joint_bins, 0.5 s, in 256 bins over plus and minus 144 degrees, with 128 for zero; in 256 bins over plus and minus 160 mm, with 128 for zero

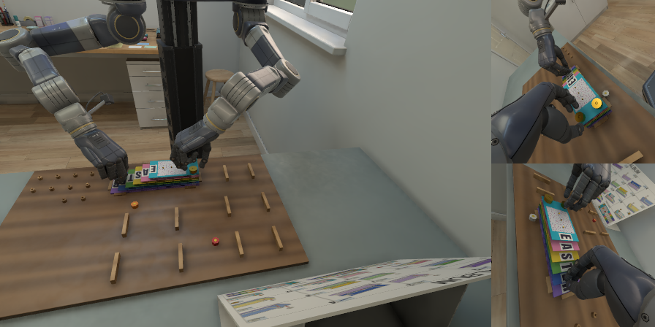R joints 96 75 -101 106 89 -49 -29, 407 -335 837, 1 0 -100, 82 57 1, 0, tips 14 39 124, 23 47 124, 6 49 125, -10 41 60, -21 40 55. L joints -8 71 -60 50 88 -80 -61, 483 -152 884, 0 0 -100, 35 94 0, 29, tips 15 -25 125, 23 -69 126, 6 -69 125, -10 -40 66, -21 -39 60. Torso joints 526. Base. Camera 1000 -305 1311, -67 41 -62, 46 88 8

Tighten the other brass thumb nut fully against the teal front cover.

128 128 128 128 128 128 128 0 128 128 128 128 128 128 128 128 128 128 128 128 128 128 128 134 125 124 143 119 136 153 77 128 128 128 128 128 128 128 128 128 128 128 128 128 128 128 128 128 128 128
